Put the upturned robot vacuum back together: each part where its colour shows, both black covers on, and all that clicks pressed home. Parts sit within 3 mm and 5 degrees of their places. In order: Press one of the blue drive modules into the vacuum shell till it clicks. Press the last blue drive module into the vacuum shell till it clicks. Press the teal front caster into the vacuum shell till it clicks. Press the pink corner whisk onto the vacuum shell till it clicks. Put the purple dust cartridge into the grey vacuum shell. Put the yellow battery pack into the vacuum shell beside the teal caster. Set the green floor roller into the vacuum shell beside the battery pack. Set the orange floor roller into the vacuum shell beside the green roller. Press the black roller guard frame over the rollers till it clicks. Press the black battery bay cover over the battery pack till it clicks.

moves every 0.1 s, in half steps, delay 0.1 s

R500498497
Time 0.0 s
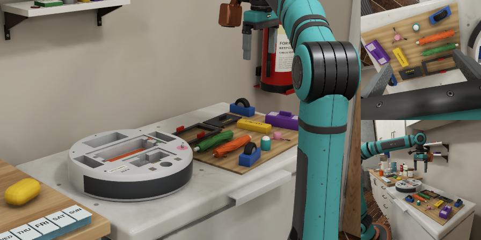C519 R554590675500600500432500427110

E496510
E487536
E476567
E468591
E467594
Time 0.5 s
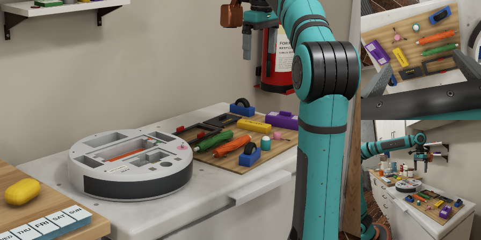C519 R554590675500600500432500427110

E474575
hold
hold
hold
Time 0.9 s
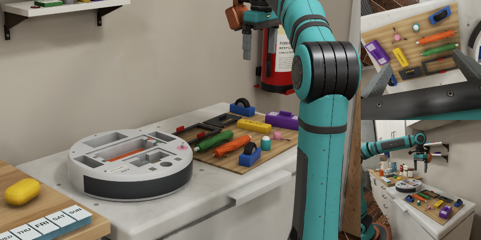C519 R554590675500600500432500427110

hold
hold
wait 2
R499506523503500503500
R498516551505500506488
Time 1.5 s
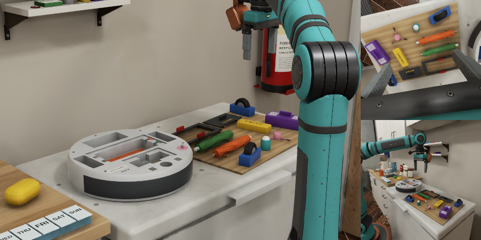C519 R554590675500600500432500427110

R495530586511500512500
R494540612515498516486
R494546626519498521500
R493550634520498522486
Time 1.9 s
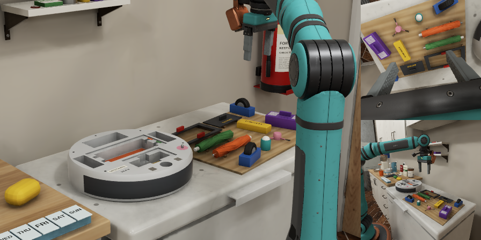C519 R553594686495600504432500427084

R493554637523500522500
R494554636523500522487
R494556636523500522500
R494558636523498522486
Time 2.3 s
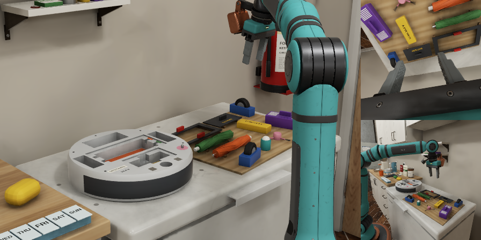C519 R552602707484598514433499426057

R493562636523498522500
R493566633521498524500
R493568630520500522500
R494570626520500522500
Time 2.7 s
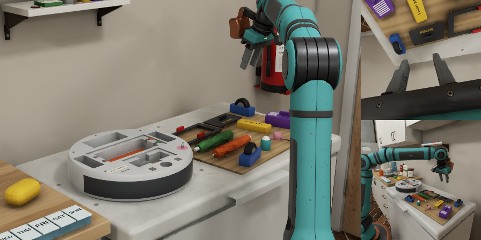C519 R551612727473593524433500425043

R494576623521500521500
R493582616520498520500
R495592606517498517500
R496596592515500514500
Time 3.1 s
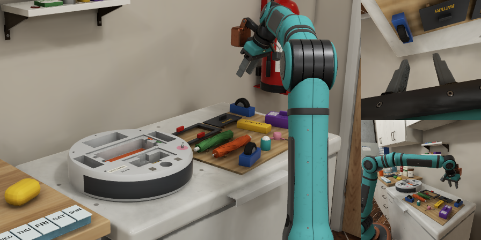C519 R550623747462587533434500425043

R497590566
R499576541
R500548518503500503500
R500528506
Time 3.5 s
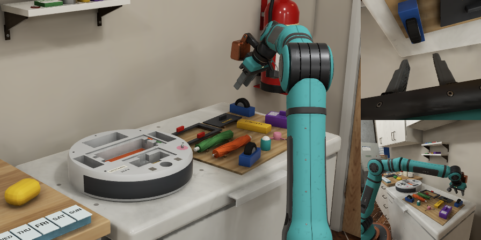C519 R549638759457582538434500425043

hold
hold
hold
R500496497
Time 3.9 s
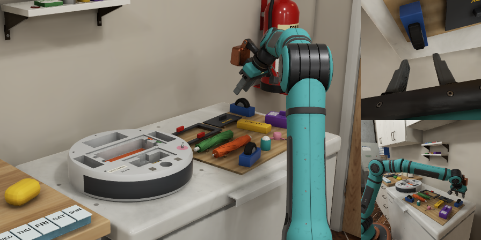C519 R549642760457582538434500425043

hold
hold
R500494497
R500492494
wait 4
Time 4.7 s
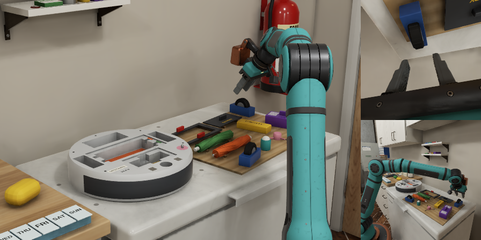C519 R549641760457582538434500425043

R505504493
R508514488
R508530488
R505544490
R503552495
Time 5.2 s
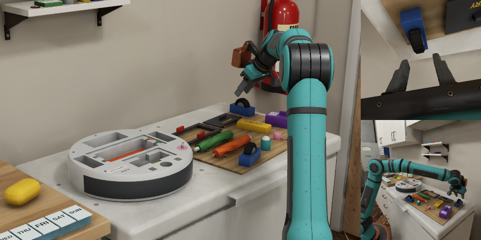C519 R550644759457582538434500425043

R502550499
R500536497
R500518497
hold
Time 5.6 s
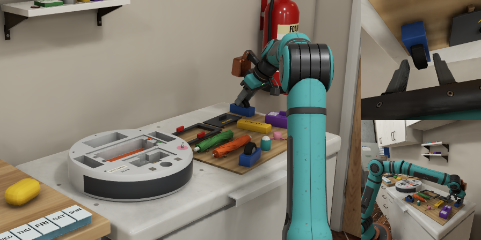C519 R551651759457582538434500425043

R500498497500500500460
R500496497500500500460
R500496497500500500460
R500496497502500499478
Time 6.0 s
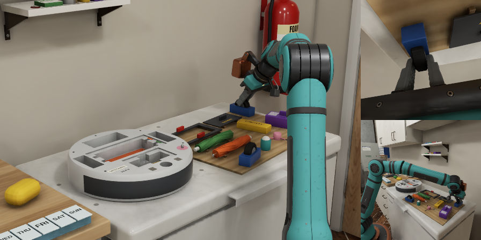C519 R551652759457582538434500425019

hold
hold
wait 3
R500486497
R498474494
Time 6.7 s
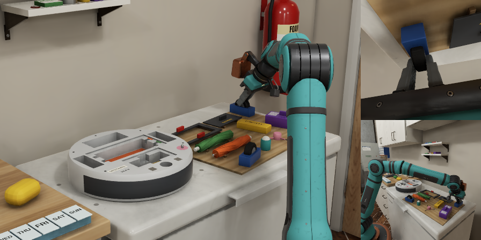C519 R551652759457582538434500425019

R488456481
R475442463
R453436435
R434438409
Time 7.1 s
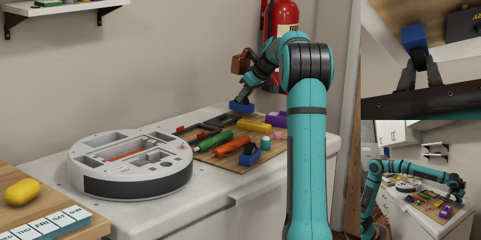C519 R549647757457582538434500425019

R419446390501502502500
R410454379
R409462375498502501500
R408466373
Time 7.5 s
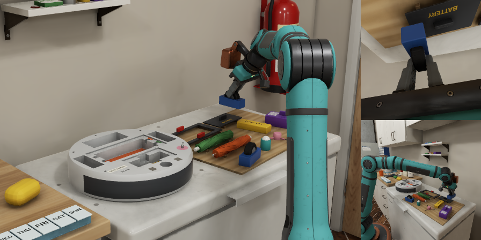C519 R538639743457582539433501425019

R408470373
R406474372
R405478370
R405480370
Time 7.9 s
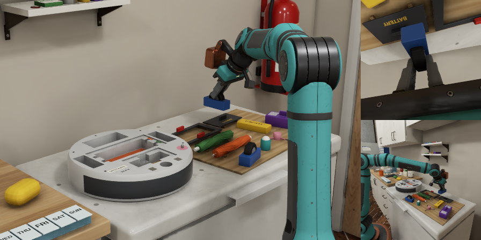C519 R524635724458582539433500426019

R406480372
R406482372
R406482372
R406484372500502500500
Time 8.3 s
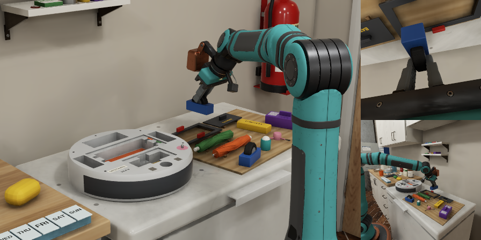C519 R510633705458582538433500426019

R406486369
R406486369
R405486370
R405488370
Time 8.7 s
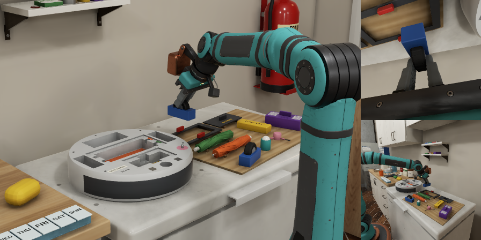C519 R495631686458582539432500427019

R406490372
R406492372
R406492372
R406494372
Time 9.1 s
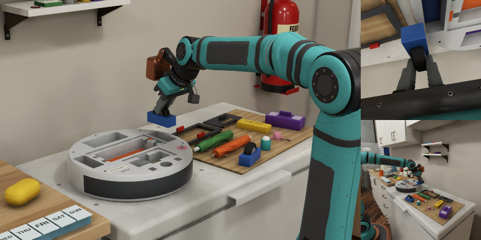C519 R480630666458582539432501427019

R406492372500500503500
R406494372
R406496372
R406498372499500501500
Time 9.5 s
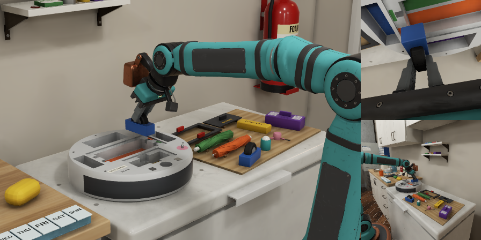C519 R466629647458582539432500427019

R405500372
R405502372
R405506372
R409510377500500500500
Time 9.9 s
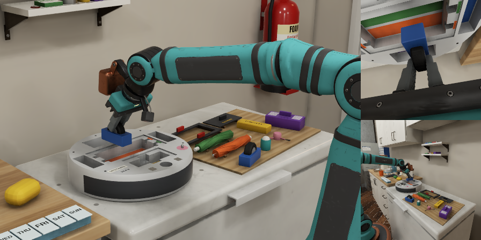C519 R452629628458582539432500427019

R421514396
R440518419
R463514449
R482508473499500501500
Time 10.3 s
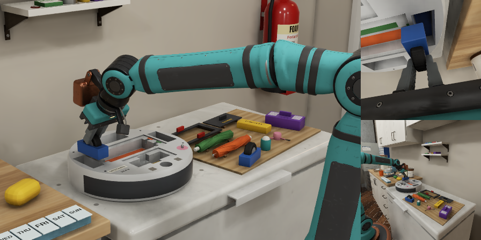C519 R439632611459582540431501427019

hold
hold
hold
hold
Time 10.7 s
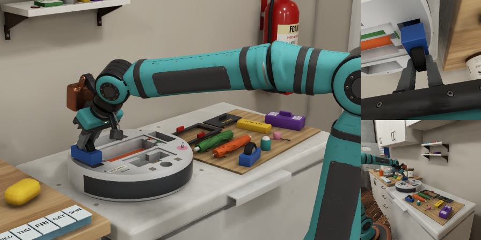C519 R436633608458582539431500427019

hold
hold
R503498503
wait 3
R501498499
hold
hold
R506502500501502499500
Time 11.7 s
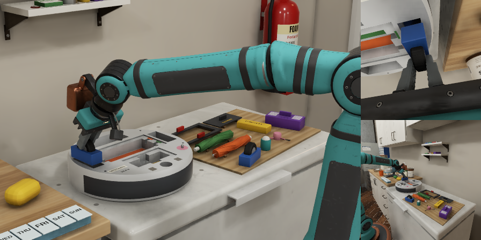C519 R436633608458582539431500427019

R510510502503504500500
R510520502
R507526502
R504530501
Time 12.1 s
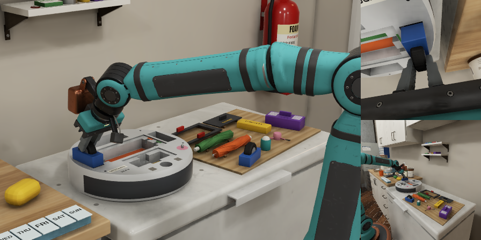C519 R437635609459582541430501428019

R503530500
R503522500
hold
hold
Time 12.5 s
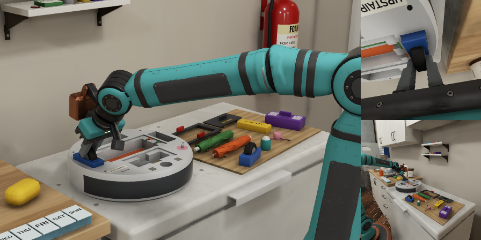C519 R438639609459581541430500428019

hold
R500514500
R500522500
R499530501
R499538504
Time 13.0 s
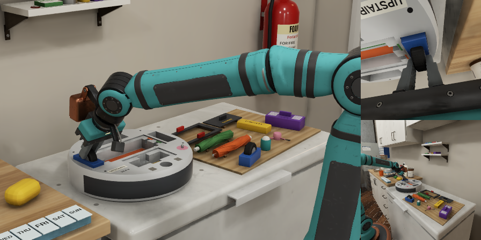C519 R438640609458581541430500428019

R496542507
R496536507
R496534507
hold
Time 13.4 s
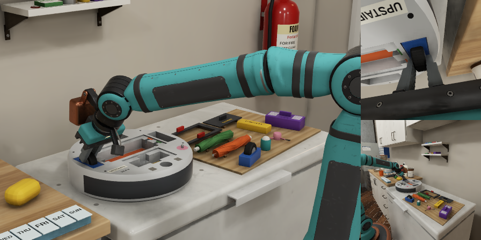C519 R437642609459581541430500429019

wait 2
R499518501
R501504499
R503498497
R503496497
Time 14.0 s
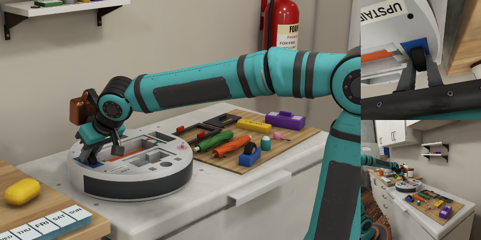C519 R437642609458581541430500429019

R504494499
hold
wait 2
R503496497499500499514
hold
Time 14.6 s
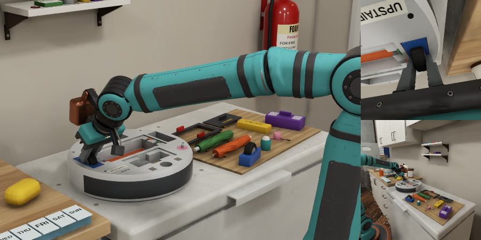C519 R437642609458581541430500428019

hold
hold
R501498501
hold
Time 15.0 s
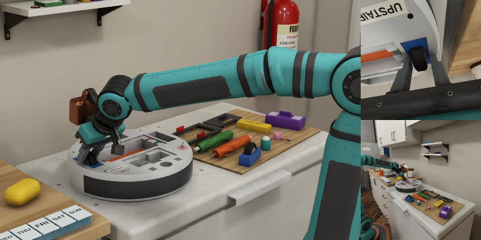C519 R438642608459582541430500428033

hold
hold
R501472499
R504446499
R514422503
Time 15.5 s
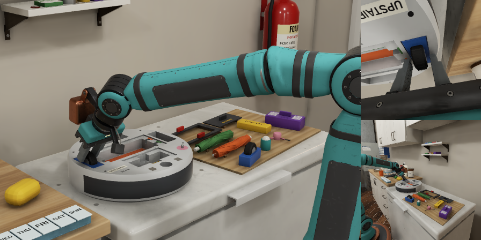C519 R438641609459582541430500428033

R532416510500504500500
R568424526500516500500
R601434541499532499503
R631452553499544499500
